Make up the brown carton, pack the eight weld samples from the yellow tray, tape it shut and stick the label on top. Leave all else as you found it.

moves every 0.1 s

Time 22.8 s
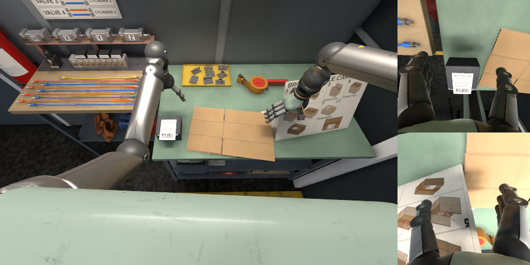C561 R597654355500600499400500504126t500425645i523574647m500574647r477574647e622551292 L461647378500600500600500496126t500576645i523426647m500426647r477426647e447618294 E502561

R499499499 L499499499
E498494
E493483
E490475
E491479
hold
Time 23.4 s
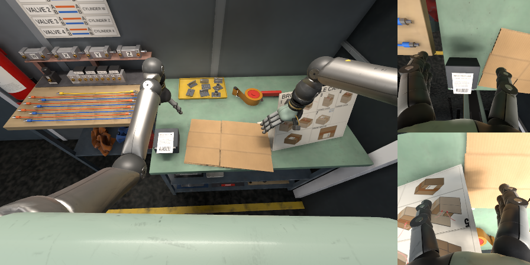C556 R593655357500600499400500501126t500425645i523574647m500574647r477574647e620553295 L456649376500600500600500499126t500576645i523426647m500426647r477426647e445619291 E500556

hold
hold
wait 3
R499498499
R499494499e498496502 L499495499e500494502
R499487499e498489502 L499487499e500487502
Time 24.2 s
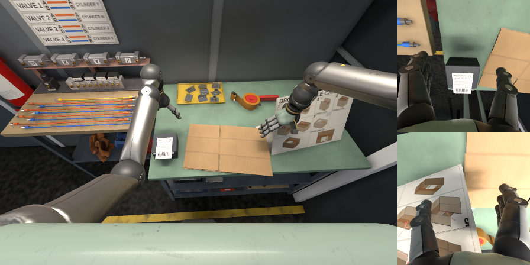C556 R592655357500600499400500500126t500425645i523574647m500574647r477574647e620553296 L455649375500600500600500500126t500576645i523426647m500426647r477426647e444619290 E500555

R499479498e498482502 L499479498e501480502
R499474498e498479502 L499475498e501477502
R499474499e498479502 L499475498e500477503
R499477499e498480502 L499477499e500478503
R499480499e497481503 L499480500e501478502
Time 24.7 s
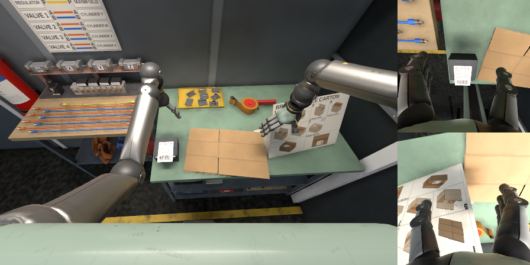C555 R592653357500600499400500500126t500425645i523574647m500574647r477574647e620552296 L455647375500600500600500500126t500576645i523426647m500426647r477426647e444619291 E500555

R499482499e497482503 L499483499e501479501
R499487498e497485503 L499488499e500481500
hold
hold
hold
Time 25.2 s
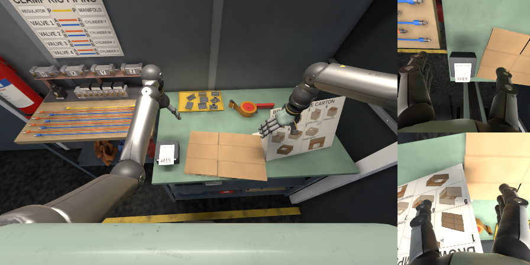C555 R592656357500600499400500500126t500425645i523574647m500574647r477574647e620553296 L455649376500600500600500500126t500576645i523426647m500426647r477426647e444619290 E500555

L499498499
hold
R499498499
L498498501501501500500
L496498505503503502500
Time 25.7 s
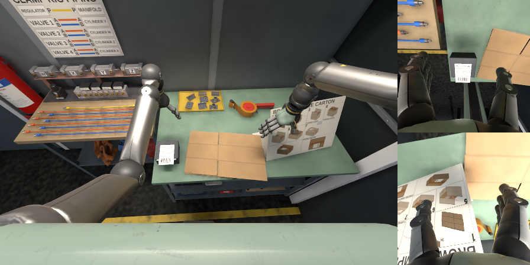C556 R592655357500600499400500500126t500425645i523574647m500574647r477574647e620553296 L455649376500600501600500499126t500576645i523426647m500426647r477426647e444619290 E500555

L495497510506505504500
L493496514508508505500
L493494519510511506500
L492492523512513508500
L492490527513516509500
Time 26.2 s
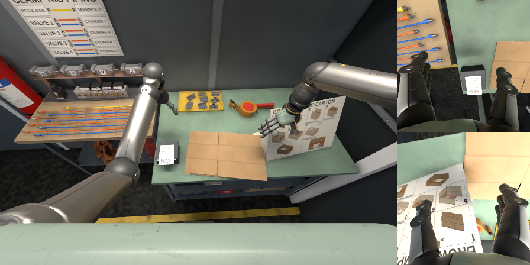C556 R592655357500600499400500500126t500425645i523574647m500574647r477574647e620553296 L451646387489597520597515481126t500576645i523426647m500426647r477426647e440618292 E500555

L493488531515519510500
L496485534516521512500
L499482536517525513500
L504480535518528514500
L509479534518530515500
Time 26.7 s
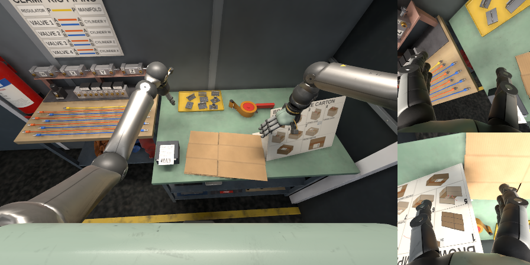C556 R592656357500600499400500500126t500425645i523574647m500574647r477574647e620553296 L451637407484583554573547450126t500576645i523426647m500426647r477426647e431615294 E500555

L514480531517532516500e476487509
L518484526515534516500e474485508
L522488519514537516500e473485507
L525494511512540516500e473484506
L527500502509541516500e474482507
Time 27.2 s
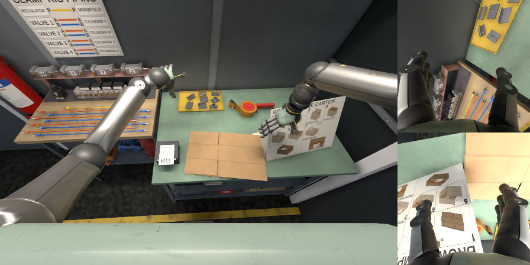C556 R592656357500600499400500500126t500425645i523574647m500574647r477574647e620553295 L464631419507564577512576436126t500576645i523426647m500426647r477426647e417608298 E500555

L529502494507543518500e475477509
L530502487507545520500e476471513
L526499483506545522500e478463516
L518499480505544523500e481458518
L505501478503541522500e483456516
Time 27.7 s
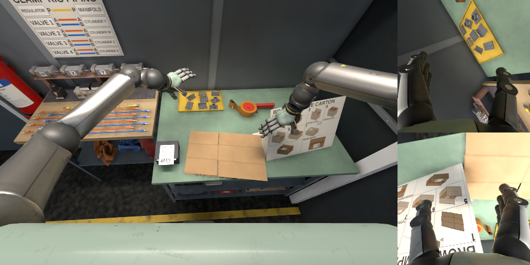C556 R592655357500600499400500500126t500425645i523574647m500574647r477574647e620553296 L478632412540565564438571467126t500576645i523426647m500426647r477426647e404591304 E500555

L491505475501538521500e484455513
L477507472499535520500e484455510
L465508470496531518500e485457506
L454506468493528517500e486460502
L447503467492525515500e487459501
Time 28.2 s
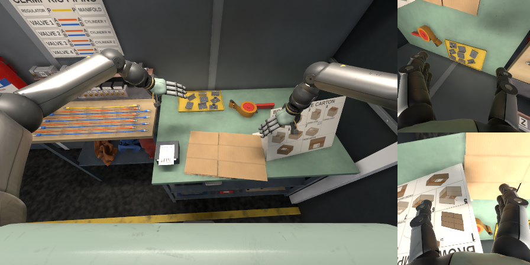C556 R592655357500600499400500500126t500425645i523574647m500574647r477574647e620553295 L462636396544583534411543511126t500576645i523426647m500426647r477426647e393569307 E500555

L443500466490521512500e488461498
L440494465489518509500e488464496
L441491464489515506500e488468494
L443488464489512504500e489470493
L447485464489510502500e491473493
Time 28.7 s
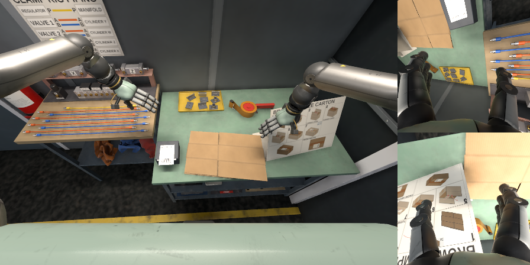C556 R592656357500600499400500500126t500425645i523574647m500574647r477574647e620553296 L431633377539592505412536530126t500576645i523426647m500426647r477426647e384551303 E500555

L453483466490507501500e492476492
L458482468490505499500e494480493
L463482470491503498500e495483493
L469482473493502497500e496483493
L474484476494501497500e497485494
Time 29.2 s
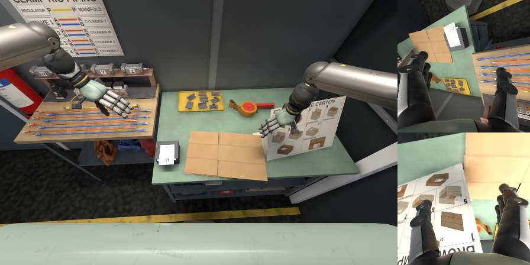C556 R592655357500600499400500500126t500425645i523574647m500574647r477574647e620553296 L411624361543590489415544530126t500576645i523426647m500426647r477426647e378539296 E500555

L479486479495501497500e498490496
L484488483496500497500e500492498
L488490486497500497500e500493498
L492492490498500498500
L496495494499500499500
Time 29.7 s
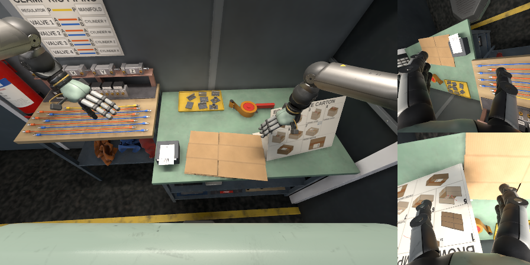C556 R592655357500600499400500500126t500425645i523574647m500574647r477574647e620553296 L404619354547587484418550528126t500576645i523426647m500426647r477426647e375535292 E500555

L498498496
hold
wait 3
L501499498
L501498497
hold
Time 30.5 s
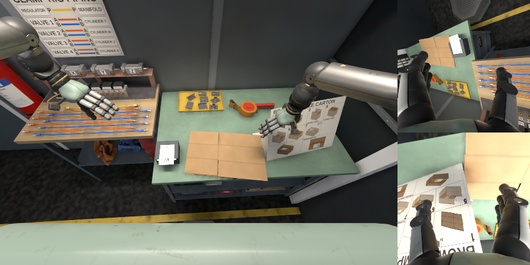C556 R592655357500600499400500500126t500425645i523574647m500574647r477574647e620553296 L404618353547587484418550528126t500576645i523426647m500426647r477426647e374535291 E500555

L501499498
hold
hold
R482488493504498501500 L500500499t500497500i500503500m500503500r500503500
R464478487508497502500 L500502499t500494500i500506500m500506500r500506500
R457473484509497502500 L500502498t500491500i500509500m500509500r500509500
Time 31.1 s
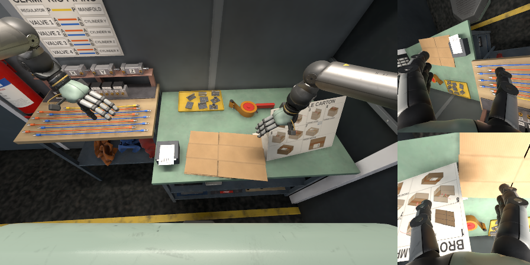C556 R584651355498600505400498498126t500425645i523574647m500574647r477574647e623551292 L404619353547587484418550528126t500573645i523429647m500429647r477429647e374535291 E500555

R456473484509496502500 L500502497t500490500i500510500m500510500r500510500
R456473485509496502500 L500502498t500490500i500510500m500510500r500510500
R458475486508496502500e497491503 L500503499t500492500i500510500m500510500r500510500
R457475486508496502500e493489507 L501503500t500494500i500511500m500511500r500511500
R457474485509496502500e491490509 L501503500t500494500i500511500m500511500r500511500
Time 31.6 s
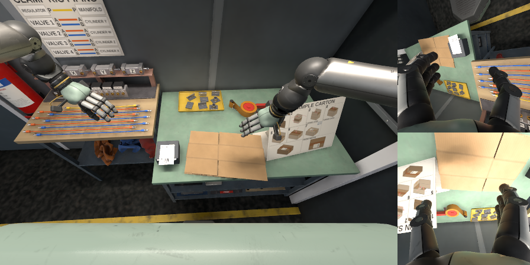C555 R561637348494598521401496490126t500425645i523574647m500574647r477574647e623546292 L404620354547587484418550528097t500560646i523445647m500445647r477445647e375536292 E500555

R457474484509496503500e491491509 L500502499t500493500i500511500m500511500r500511500
R457474485508496503500 L500501498t500492500i500511500m500511500r500511500
R457475485508497502500 L501502498t500492499i500511500m500511500r500511500
R457474485509497502500e478482519 L501502499500500499500t500491499i500512500m500512500r500512500
R457474485509496503500e473472518 L501503499t500490500i500506500m500506500r500506500
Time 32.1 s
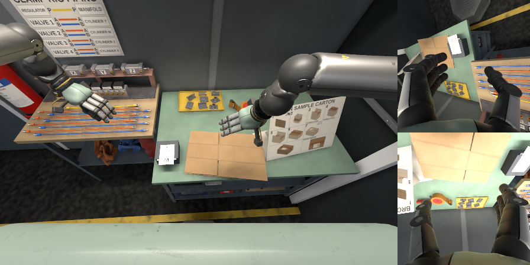C555 R537623340489592537402494483126t500425645i523574647m500574647r477574647e615540300 L404622354548586484418550528071t500550645i523462647m500462647r477462647e375537292 E500555

R458474485508496502500e468471519 L500503499t500490500i500505500m500505500r500505500
R457474484508496502500e461468519 L501502499t500490500i500504500m500504500r500504500
R460476486508496502500e461469516 L501501498t500490500
R475485491505497502500e476482508 L501500498t500497499
Lt500486497i500509498m500509498r500509498
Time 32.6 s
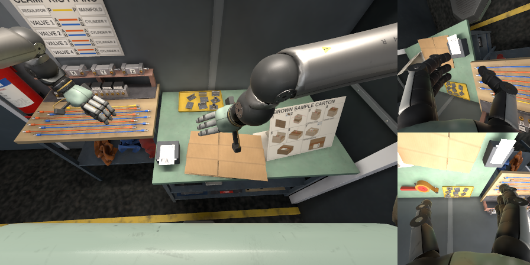C555 R517611334483586548403494476126t500425645i523574647m500574647r477574647e598524308 L404624354548586484418551528052t500538645i523468647m500468647r477468647e376538293 E500555

R502499498 Lt500498500i500501500m500501500r500501500
R504500499500500500500 Lt500497500i500501500m500501500r500501500
Lt500501501i500496501m500496501r500496501
hold
R499499498 Li500498500m500498500r500498500 B502498495
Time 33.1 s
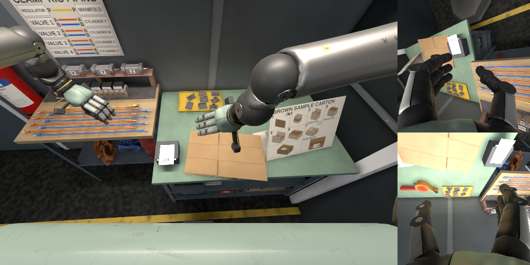C556 R517611334483586548403494476126t500425645i523574647m500574647r477574647e597524308 L404624354548586484418550528047t500533645i523469647m500469647r477469647e375537292 E500555

B506495487
B511490477
B514486467
B518482457
B522479450
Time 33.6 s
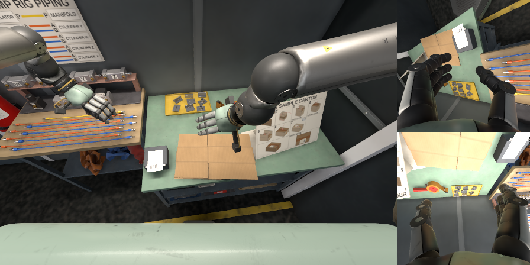C555 R518611334483586548403494476126t500425645i523574647m500574647r477574647e599524308 L405624354548586484418551528048t500533645i523468647m500468647r477468647e376537293 E500555

B525475443
B527472436
B529470431
B531468425
B532466423
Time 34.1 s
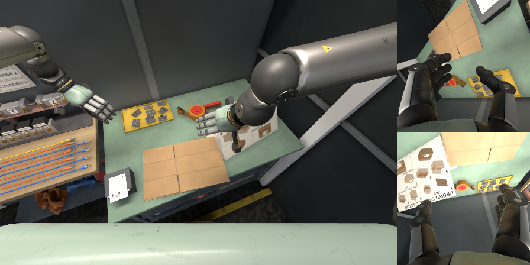C556 R517611334483586548403494476126t500425645i523574647m500574647r477574647e598524308 L404624354548586484418551528048t500533645i523468647m500468647r477468647e376537292 E500555

B533465420
B533465420
B532465420
B533465420
B531468425
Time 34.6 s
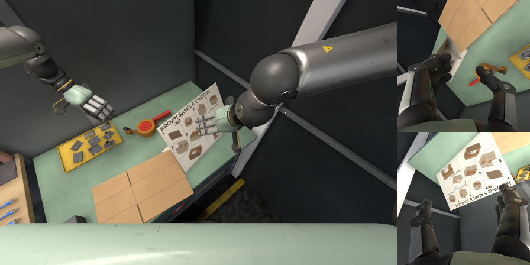C556 R517611333483586548403494476126t500425645i523574647m500574647r477574647e598524307 L404624353548586484418551528048t500533645i523468647m500468647r477468647e375537292 E500555

B530469428
B528471433
B526473438
B522477447
B520481454
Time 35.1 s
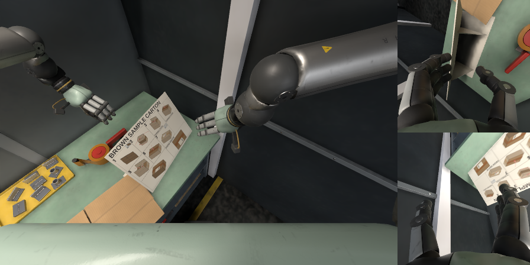C556 R517611333483586548403494476126t500425645i523574647m500574647r477574647e597524307 L403624353548586484418550528048t500533645i523468647m500468647r477468647e374537291 E500555

B517484462
B512489472
B508492481
B504496491
hold
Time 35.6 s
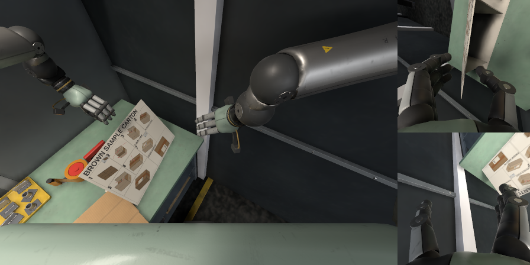C556 R517611333483586548403494476126t500425645i523574647m500574647r477574647e597524307 L403624353548586484418550528048t500533645i523468647m500468647r477468647e374537291 E500555

hold
hold
hold
hold
hold
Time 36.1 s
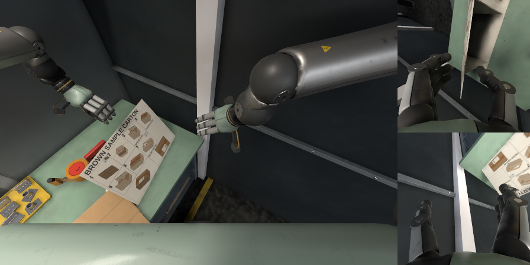C555 R517611334483586548403494476126t500425645i523574647m500574647r477574647e598524308 L404624354548586484418551528048t500533645i523468647m500468647r477468647e375537293 E500555

hold
hold
hold
R483489492503499501500e479479502 L499500497
R467480486507497502500e458466505 L498501496
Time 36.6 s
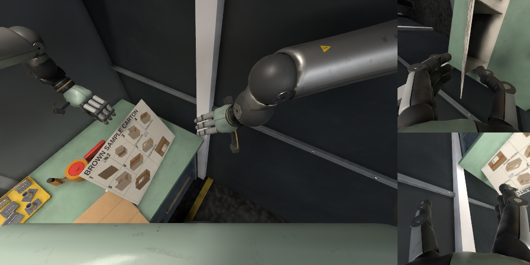C556 R514609333482585549403494475126t500425645i523574647m500574647r477574647e593520308 L403624354548586484418550528048t500533645i523468647m500468647r477468647e374537292 E500555

R460476483508497502500e449462502 L496502494
R459476482508497502500e447462496 L495502494
R460476482508497502500e447465492 L497501494
R465477484507497502500e452465485 L498500495500500501500
R480486490504498501500e471477487
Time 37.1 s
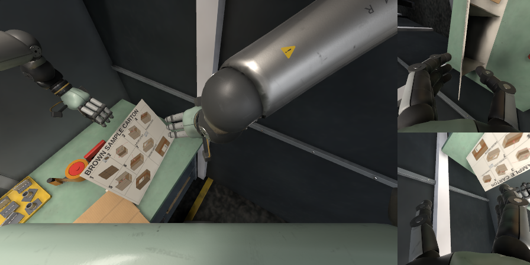C555 R493597325476576560405495469126t500425645i523574647m500574647r477574647e565499305 L401626352548586484418550528048t500533645i523468647m500468647r477468647e374538291 E500555

Re491493495 L502499498
hold
hold
hold
hold
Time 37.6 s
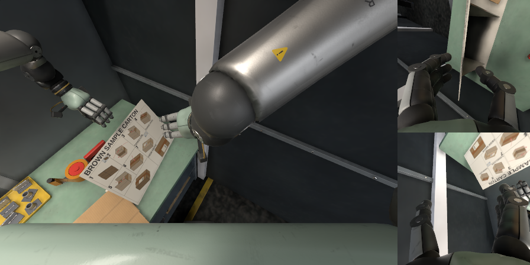C556 R491596324476576561405495468126t500425645i523574647m500574647r477574647e562497303 L401626351547587484418550528048t500533645i523468647m500468647r477468647e373538291 E500555

R499498496
R500498496
hold
hold
R502499499 L509518494500502500500t500499500i500502500m500502500r500502500
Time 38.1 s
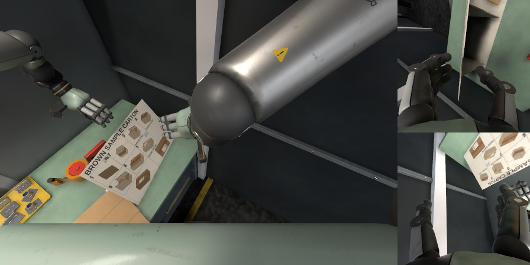C555 R491596324476576561405495468126t500425645i523574647m500574647r477574647e562497303 L401626352547587484418550528048t500533645i523468647m500468647r477468647e374538291 E500555

L516536489500503500500t500495500i500505500m500505500r500505500
L517537489t500492500i500508500m500508500r500508500
L515528493t500495500i500505500m500505500r500505500
L511518495t500495500i500505500m500505500r500505500
L508509496t500495500i500504500m500504500r500504500
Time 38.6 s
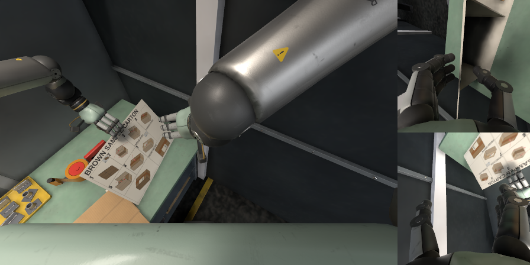C555 R491596324476576560405495468126t500425645i523574647m500574647r477574647e562497303 L408642348547587482419550530034t500527645i523475647m500475647r477475647e373546291 E500555

Lt500492498i500504499m500504499r500504499
Lt500499500i500501500m500501500r500501500
Lt500497500i500502500m500502500r500502500
Lt500487496i500507498m500507498r500507498
Lt500500501i500501500m500501500r500501500
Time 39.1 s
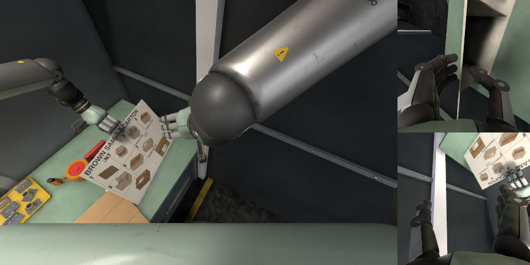C555 R491596324476576561405495468126t500425645i523574647m500574647r477574647e562497303 L409643347547587483419550530018t500517643i523481646m500482646r477482646e372547290 E500555

hold
L502499499i500497501m500497501r500497501
hold
L502499499t500502500
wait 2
Lt500496500i500503500m500503500r500503500
Lt500495500i500504500m500504500r500504500
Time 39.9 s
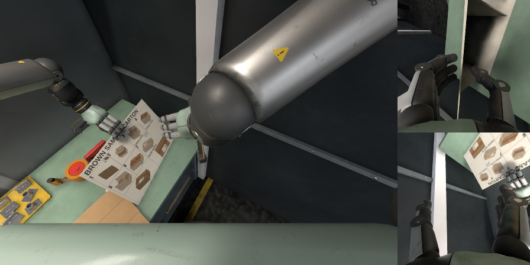C555 R491596324476576561405495468126t500425645i523574647m500574647r477574647e562497303 L409643348547587483419550530025t500522645i523480646m500480646r477480646e372547291 E500555

Lt500495500i500504500m500504500r500504500
Lt500495500i500504500m500504500r500505500
Lt500495500i500504500m500504500r500504500
Lt500495500i500504500m500504500r500505500
Lt500495500i500505500m500505500r500505500
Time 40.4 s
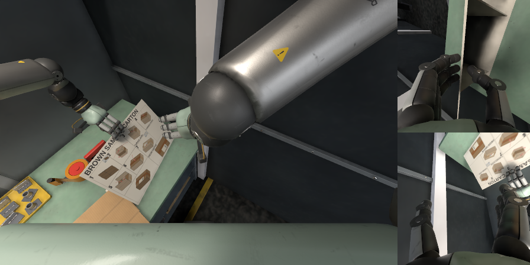C555 R491596324476576561405495468126t500425645i523574647m500574647r477574647e562497303 L409643348547587483419550530012t500515645i523486646m500486646r477486647e372547291 E500555

Lt500495500i500505500m500505500r500505500
Lt500495500i500505500m500499500r500499500
Lt500495500i500499500m500499500
Lt500495500i500499500
Lt500497498i500503499m500503499r500503499
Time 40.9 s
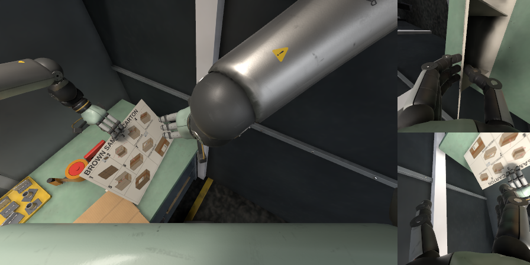C555 R491596324476576561405495468126t500425645i523574647m500574647r477574647e562497303 L409643348547587483419550530004t500508645i523487647m500487647r477486647e372547291 E500555

L503499503t500488493i500510497m500509497r500510497
L505499509t500478486i500516494m500515494r500516494
L508498515t500472480i500519491m500517492r500518492
L510498519i500517492
L514496520
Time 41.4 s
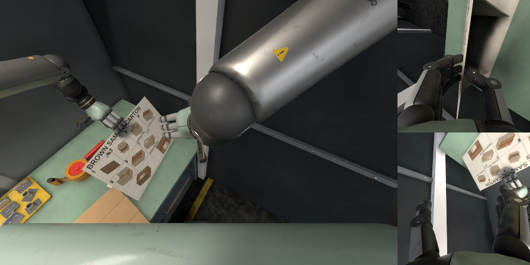C555 R491596324476576561405495468126t500425645i523574647m500574647r477574647e562497303 L412643354547586482419550530000t500505643i523492646m500491645r477490646e378547296 E500555

L517494517
L521491510
L526487501
L528484495
L527482491
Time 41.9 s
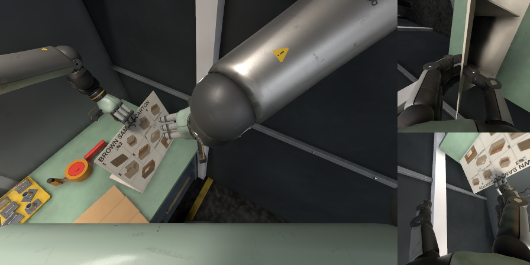C556 R491596324476576560405495468126t500425645i523574647m500574647r477574647e562496303 L423638358547587482419550530000t500505642i523492646m500491645r477490646e381546300 E500555

L522477491e496490496
L512470495e498486497
L505474498t500474483i500517492m500516493r500518492e500488499
L503486498e502493501
hold
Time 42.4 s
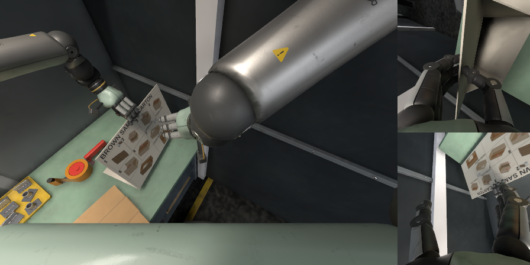C555 R491596324476576560405495468126t500425645i523574647m500574647r477574647e562496303 L429627356547587483419550530000t500504642i523491646m500490646r477490646e379540297 E500555

hold
hold
L500494498500492500500
L500490498500484500500
L500491497501481500500
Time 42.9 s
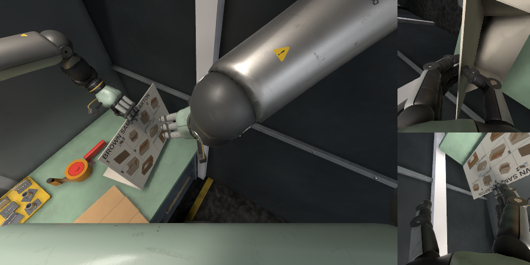C556 R491595324476576560405495468126t500425645i523574647m500574647r477574647e562496302 L429625356548587488416550520000t500505642i523491646m500491646r477490646e375541293 E500555

L500495496501481500500
L501498497500481499500
L502498498500482499500
L501498498500481500500t500475484i500518491m500517492r500518491
L501498499501481500500
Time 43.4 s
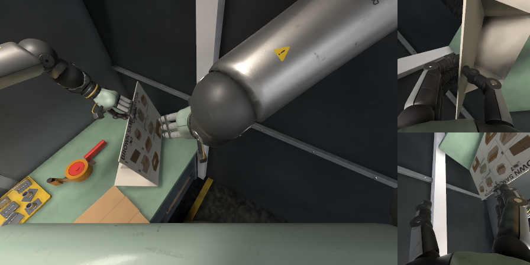C555 R491595324476576560405495468126t500425645i523574647m500574647r477574647e562496303 L429625356550587506414550489000t500505642i523491646m500491646r477490646e367546282 E500555

L499498501501482500500
L496498503500481500500
L491498510500481500500
L486498518500481500500e500500499
L481498526501482500500e501498503
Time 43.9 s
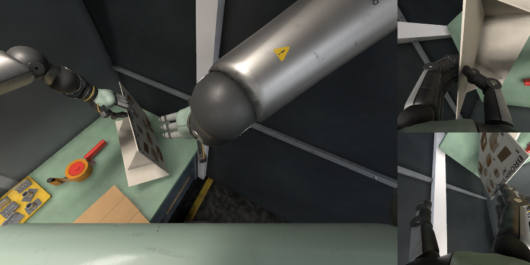C555 R491595324476576561405495468126t500425645i523574647m500574647r477574647e562496303 L425624362545587523423550460000t500505642i523491646m500491646r477491646e363548277 E500555

L477498531501482500500
L473498535500481500500
L470498537500481500500
L469498539501482501500
L469497540501482501500
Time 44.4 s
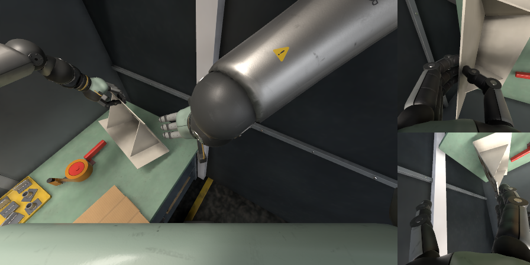C555 R491596324476576561405495468126t500425645i523574647m500574647r477574647e562496303 L409625382534587537442550436000t500505642i523491646m500491646r477491646e367548283 E500555

L470497540501484501500
L470498541501486501500e521498528
L470500541501491500500
L471502538
L483511522501499501500
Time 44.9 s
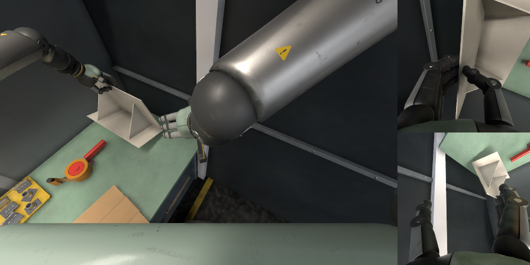C556 R491595324476576561405495468126t500425645i523574647m500574647r477574647e562496303 L392626404527586543456550425000t500505642i523491646m500491646r477491646e380548299 E500555

L495518506e512508512
Re500501502 L500518497t500476485e506508506
L500511494
L494510483
L487508472
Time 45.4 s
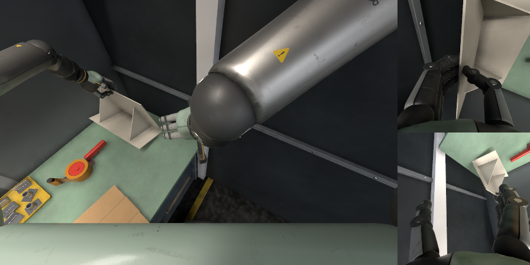C556 R491596324476576561405495468126t500425645i523574647m500574647r477574647e562496302 L389635404525586543456550426000t500505642i523491646m500491646r477491646e380552298 E500555

L483511466500500500500
L484511468
L486511473
L490509480
L496505489
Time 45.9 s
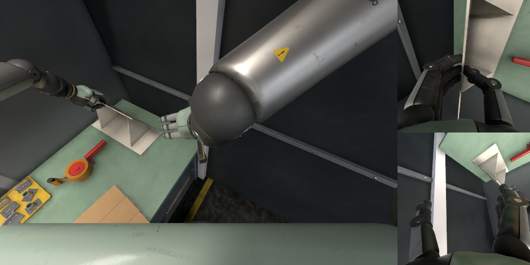C555 R491596324476576561405495468126t500425645i523574647m500574647r477574647e562496303 L380641390526586544456551426000t500506643i523491646m500491646r477491646e369555286 E500555

L500501495
hold
hold
L501499498t500480489i500514494m500512495r500513494
L500498496t500493497i500505498m500504498r500505498
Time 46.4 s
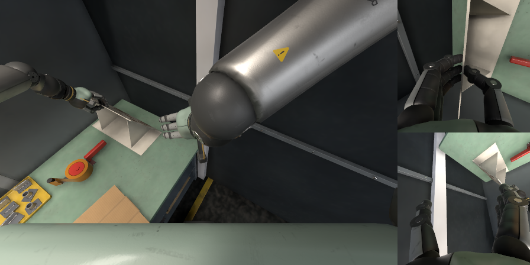C555 R491596324476576560405495468126t500425645i523574647m500574647r477574647e562497303 L380642389526586544456551426000t500506643i523491646m500491646r477491646e368555285 E500555

L497487491t500501500i500499500m500499500r500499500
L494474486
L491463482t500500499i500499500m500499500r500499500e490483483
L491459480t500500499i500499500m500499500r500499500
L491456481t500502499i500497500m500497500r500497500
